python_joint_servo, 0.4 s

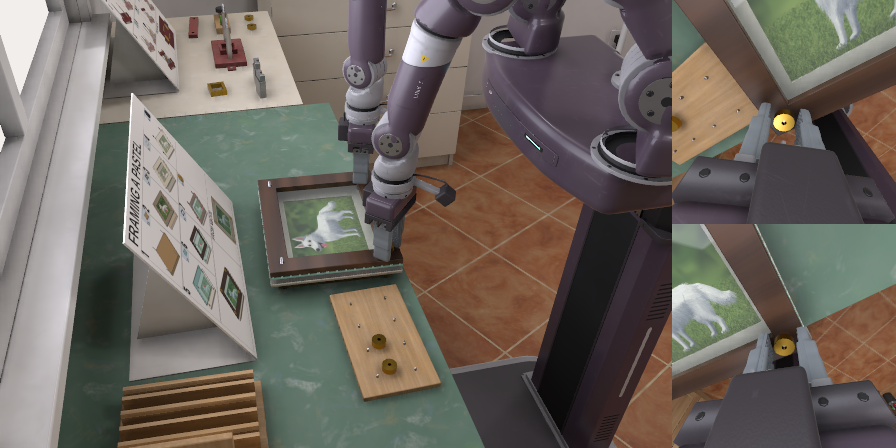R joints 9 28 54 97 34 0 -25, 333 -232 68, 0 0 -100, -31 -95 0, 31. L joints -33 28 62 75 1 15 -10, 344 1 68, 1 -1 -100, -68 -73 0, 32. Torso joints 813. Base. Camera 620 822 792, -17 -77 -62, -98 21 1
right.servo_j([0.157, 0.496, 0.945, 1.694, 0.593, 0.004, -0.433])
right.gripper.move(0.031)
left.servo_j([-0.584, 0.482, 1.082, 1.314, 0.011, 0.255, -0.171])
left.gripper.move(0.032)
torso.move(0.813)
base.move(0.000, 0.000, 0.000)

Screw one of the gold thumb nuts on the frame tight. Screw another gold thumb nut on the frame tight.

right.servo_j([0.157, 0.479, 0.975, 1.672, 0.112, 0.010, -0.876])
left.servo_j([-0.585, 0.498, 1.057, 1.327, 0.002, 0.256, 0.765])
